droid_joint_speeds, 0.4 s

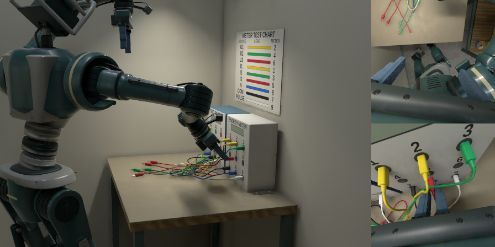R joints 72 68 -96 112 31 -73 99, 496 -396 110, 54 -40 -74, -61 -79 -1, 11. L joints 143 -4 -88 76 -33 92 -144, 256 -132 507, -8 -12 -99, -76 -63 14, 110. Torso joints 480. Base. Camera -770 -1243 520, 76 62 -19, 63 -77 1

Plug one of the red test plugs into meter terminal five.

[0.01, -0.05, 0.03, -0.21, 0.07, 0.13, -0.13, 1.00, -0.01, -0.02, -0.01, -0.04, -0.01, 0.01, -0.02, 0.00, 0.000, 0.000, 0.000, 0.000]
